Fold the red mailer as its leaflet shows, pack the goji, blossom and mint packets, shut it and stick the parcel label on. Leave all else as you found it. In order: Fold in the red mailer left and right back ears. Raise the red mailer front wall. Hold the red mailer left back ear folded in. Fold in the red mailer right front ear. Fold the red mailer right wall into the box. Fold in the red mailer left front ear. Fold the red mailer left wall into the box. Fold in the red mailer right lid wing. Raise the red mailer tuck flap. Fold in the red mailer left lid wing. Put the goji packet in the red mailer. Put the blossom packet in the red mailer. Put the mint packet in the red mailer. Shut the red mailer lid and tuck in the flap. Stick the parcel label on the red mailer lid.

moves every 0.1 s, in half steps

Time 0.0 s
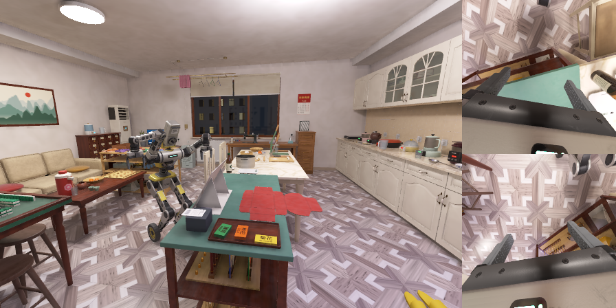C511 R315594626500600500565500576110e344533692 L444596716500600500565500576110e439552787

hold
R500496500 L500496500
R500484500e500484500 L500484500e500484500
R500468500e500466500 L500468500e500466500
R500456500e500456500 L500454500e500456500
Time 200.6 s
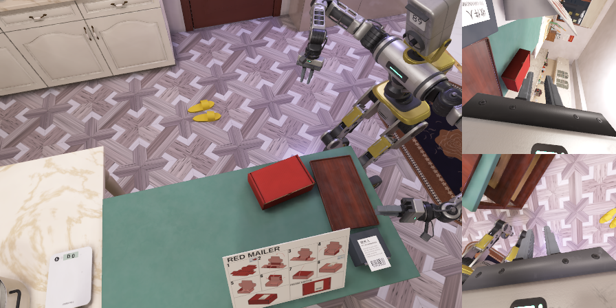C559 R581745497492597477412504547021e602696580 L622742336402517510483402502024e736717368

B506500517
B506500518
B506501518
B506501518
B506500517
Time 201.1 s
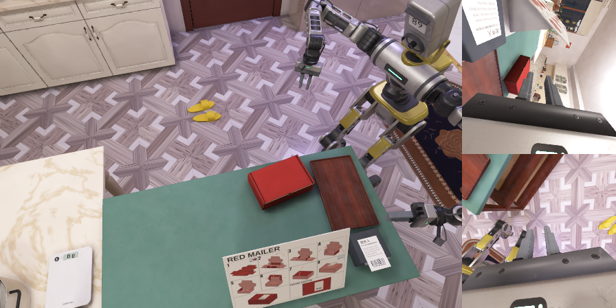C559 R578745487494597476409504541021e594696571 L630742330402517503483402501024e742717369

B506500517
B505500516
L500500500 B505500515
B505500514
B505500514
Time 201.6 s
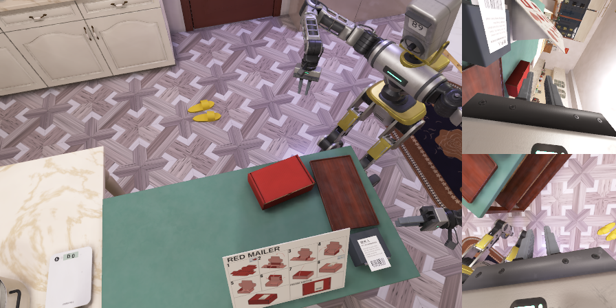C559 R576745479495597476406504535021e586696564 L637742325402517498483402500024e746717371

B504500513
B504500511
B504500510
B503500509
B502500508
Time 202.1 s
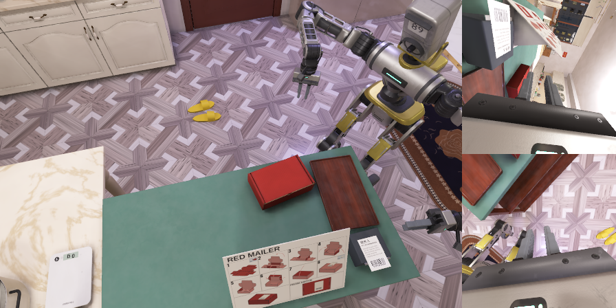C559 R575746473496597476405504531021e582696558 L643742322402517493483402499024e749717372

B502500506
B502500504
B501500503
hold
hold
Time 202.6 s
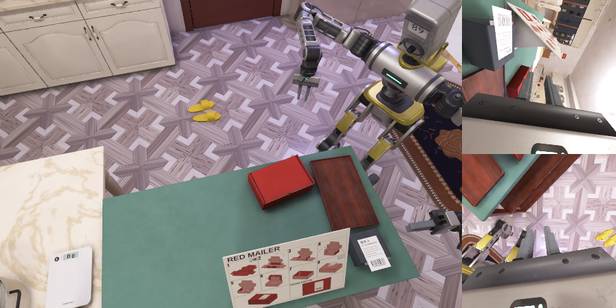C559 R574745471497597476405504530021e580696556 L645742321402517492483402499024e751717373

hold
hold
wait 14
L507524452500490500500
L512552407500482500500
L507576402500480500500
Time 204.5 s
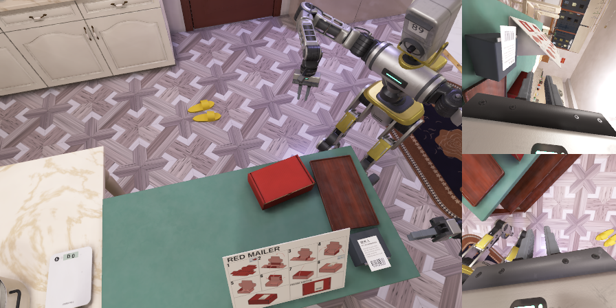C559 R574745471497597476405504530021e580696556 L646747311403517485483402498024e747719370

L494590420500484500500
L478604451500490500500
L470606476
L478568491
L491524497
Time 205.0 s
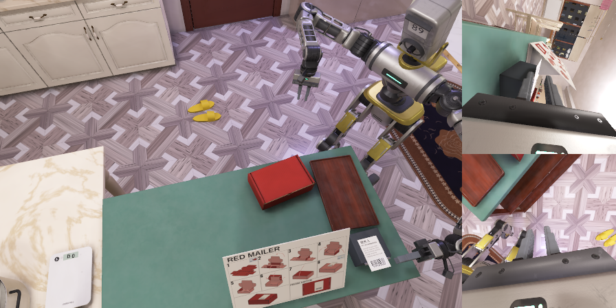C559 R574746471497597476405504530021e580697556 L641771299404517479483401496024e731731365

L500502500
hold
L498502500
L483502496
L469504493
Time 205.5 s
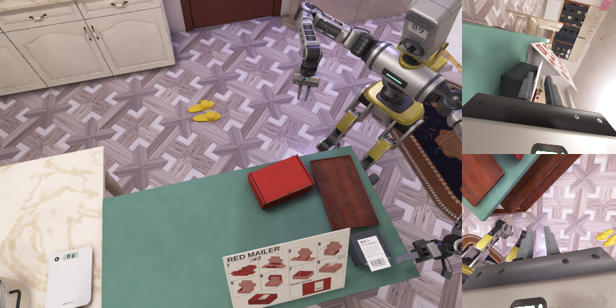C559 R574745471497597476405504530021e580696556 L640771299404517478483401496024e729732365

L458506490
L456508491
L464508491
L475506494
L488502498
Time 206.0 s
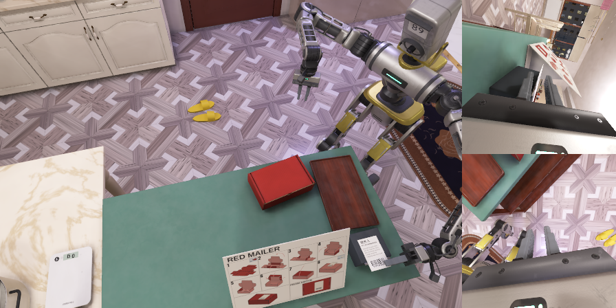C559 R574745471497597476405504530021e580696556 L630773296404517478483401496024e719735364

hold
hold
L500500500500500500476
hold
L500500500
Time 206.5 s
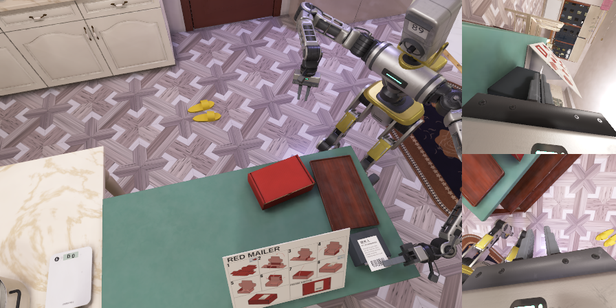C559 R574745471497597476405504530021e580696556 L630773296404517478483401496000e719735364

hold
hold
hold
R493502479498522486500 L500488500
R485502456496546472500 L500470500
R482502446495554466500 L498434500
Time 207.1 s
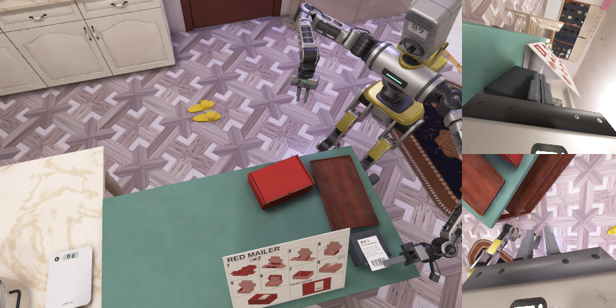C559 R573746466502597474412514545021e578696552 L630771296404518478483402496000e720734364

R482502448495554466500 L497404505
R480502448495554466500 L480410525500498500500
R480502446495554466500 L457432547502496498500
R479502444495554466500e490498463 L439462566502496498500e514474500
R479500444495554466500 L433486575500496500500e502488500
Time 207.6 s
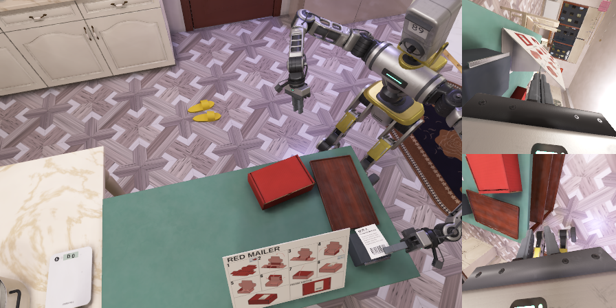C559 R567746452518592465453539579021e575696541 L621751305405518476482402495000e728723363

R479500444495554466500 L427500580500494500500e492506499
R478500447495554466500 L425502580502494498500
R478500447495554466500 L427500580502494498500
R477500445495554466500 L427500580500496498500
R477500445495554468500 L429502580500496498500
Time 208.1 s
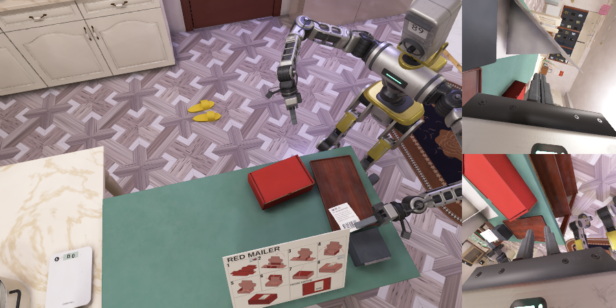C559 R562746437524583450512548587021e573698532 L602751327406520471481402494000e722728363

R475500445493554469500 L427500580500494498500e445522498
R475502445495554466500 L427500580502494498500e439524501
R475500445495554466500 L427498580502494498500e432524504
R475500445495556466500 L429502580502494498500e426520507
R474500447495556466500 L427498580500494500500
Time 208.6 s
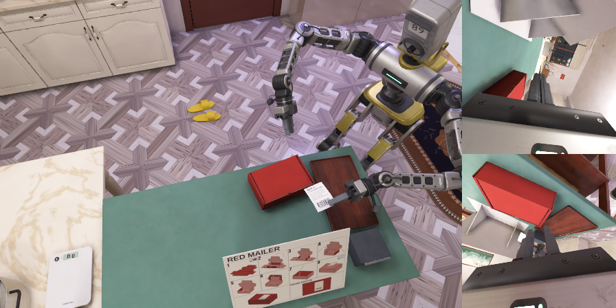C559 R556746423520574436561541568021e572700524 L584751347408522467479402492000e704734363

R472502448495554466500 L427502580500494498500
R473500445495554466500 L427502580500494498500
R474502447495554466500 L429500580500494498500
R472500448495554468500 L429502580502494498500
R470502448495554468500 L436516573502494500500e420514543
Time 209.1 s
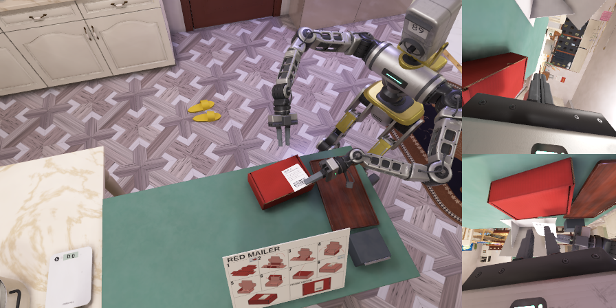C559 R547747407505566425597515520021e573699514 L563752370411524461478403490000e681739371

R472500452495552468500 L447528561500496500500
R486500472497532480500 L469524535
R495498491
R500500500500502500500
hold
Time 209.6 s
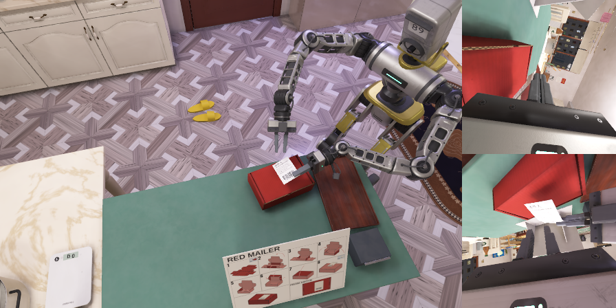C559 R544747401496564424600500495021e575697507 L555756379412524459478403490000e672742377

hold
R508540485 L501518496
R514576470 L505534493
R512590474 L503538493
R506576487 L502526498
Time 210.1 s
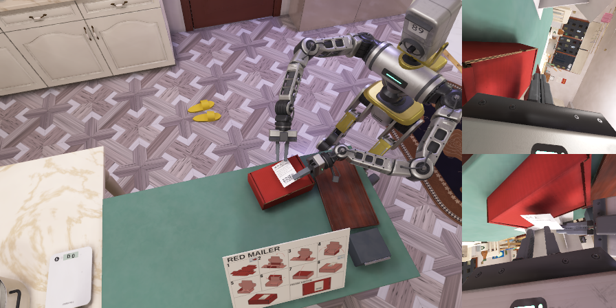C559 R546760396497565424600500496021e575704502 L556761377412524459478403490000e673744378

R503560495 L500512502
R502544498 L500504502500500500516
R500532500 L500500500
R500524500
R500514500
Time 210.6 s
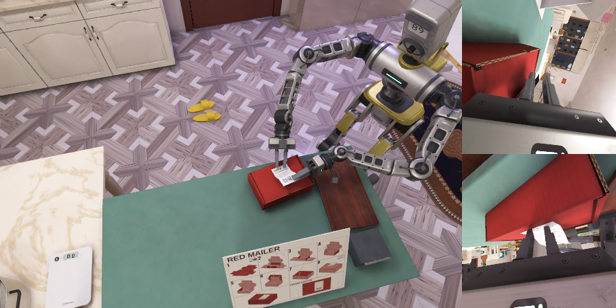C559 R546771396496564423600500495021e575711500 L556763378412524460478403490016e673746378

R500510502
hold
hold
hold
hold
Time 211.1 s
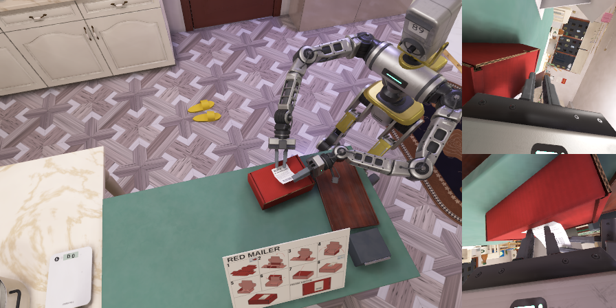C559 R546771395496564423600501495021e574712501 L556763378412524459478403490016e673746378

L528492514
L557480528
L563462529
L552448524
L542436520e519466477
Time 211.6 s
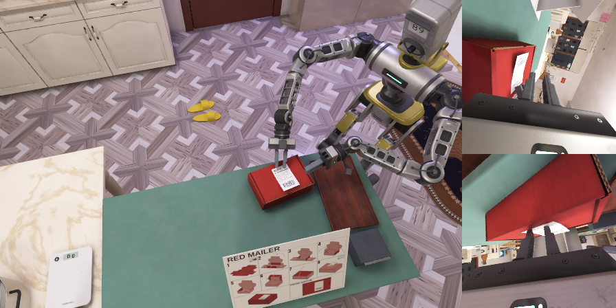C559 R546771395496564423600501495021e574712501 L568755383412524459478403490016e681744373

L531434516
L517456507
hold
hold
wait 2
L498500500
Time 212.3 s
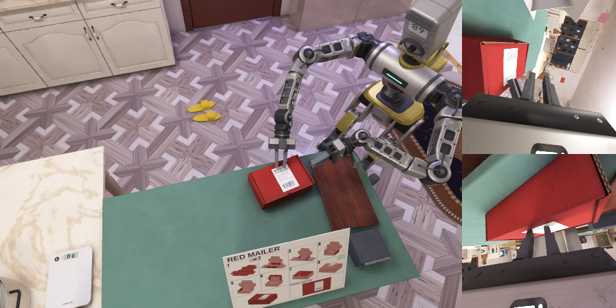C559 R546771396496564423600501495021e574712501 L573746385412524459478403490016e683739370

hold
L496500501
hold
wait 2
R504496497
R508482487
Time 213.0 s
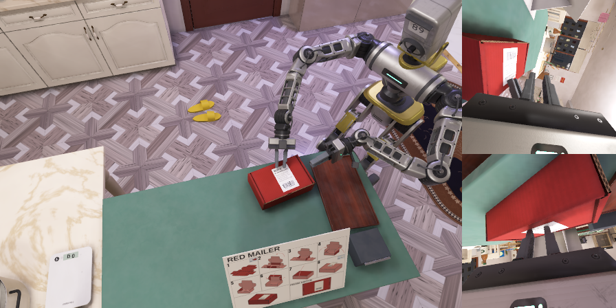C559 R546771396496564423600501495021e575711500 L572746386412524459478403490016e682739371

R519480455
R528494433
R522518448
R509528478
R502522498 L500500500
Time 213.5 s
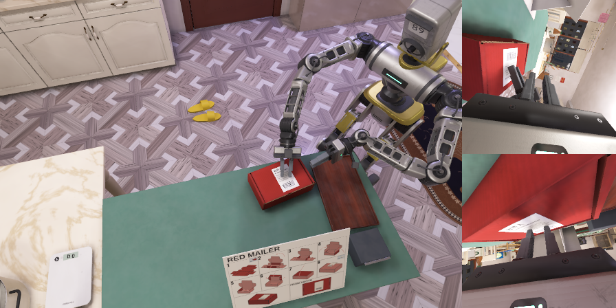C559 R551771384496564424600500495021e579713490 L572746386412524459478403490016e682739371

R500508500
R502494498
R506480489
R517478463
R524494444
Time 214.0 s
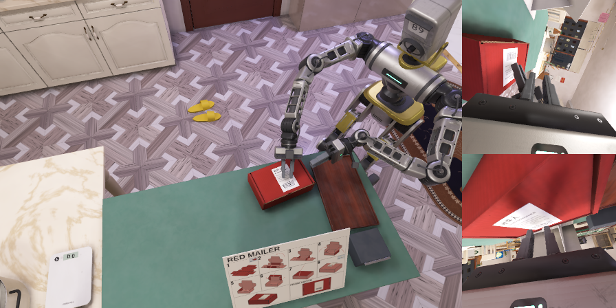C559 R552768381496564424600500495021e581712487 L572746386412524459478403490016e682739371

R518520457
R505534483
R500524498
R502514502
hold
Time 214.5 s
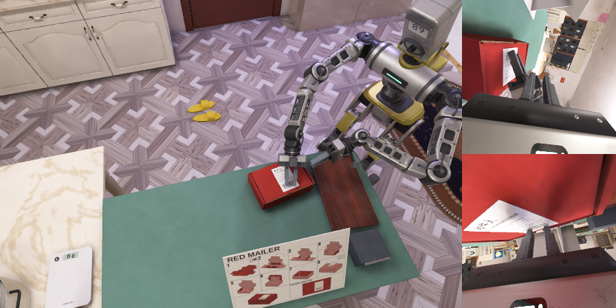C559 R555771375496564423600501495021e585717480 L572745385412524459478403490016e682739371

R501514504
hold
hold
R502468502 L525478502500500500516
R505422503502500498510 L554456506500500500540
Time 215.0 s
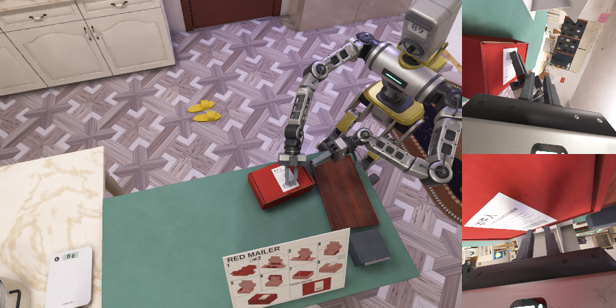C559 R555767375496564423600500495021e585715481 L576743386412524459478403490034e684739370

R512390510 L578456506
R530400524502500500531 L588474509500500500531
R551426541 L594482508
R571454556500498500525 L590484508
R583472566 L555490506
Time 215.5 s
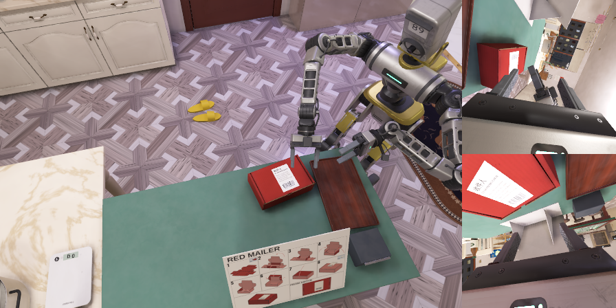C559 R567747385496564423600500495079e583690492 L599736388412523460479403490080e700735364

R581480564 L518498501
R551490541e529436520
Re515476504
R502502500
hold
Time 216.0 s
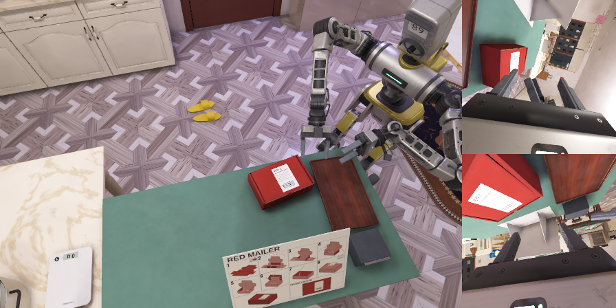C559 R576744392497564423600500496079e588676497 L600736388412524459478403490080e702735364

R500500500
hold
hold
L502500500
hold
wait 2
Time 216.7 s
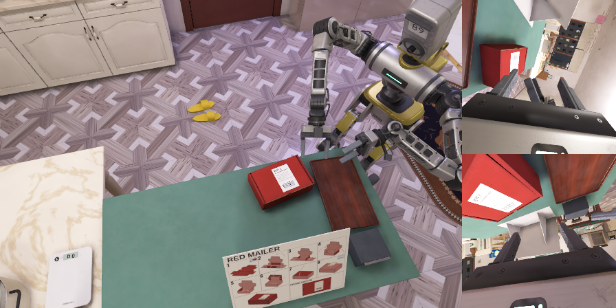C559 R576745392497564423600500496079e588676498 L600736388412524459478403490080e702735364

hold
hold
hold
hold
hold
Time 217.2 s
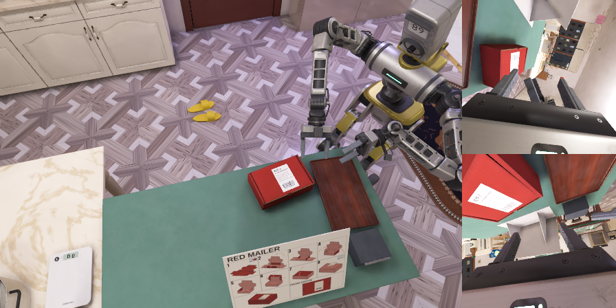C559 R576745392497564423600500496079e588676497 L600736388412524459478403490080e702735364

done
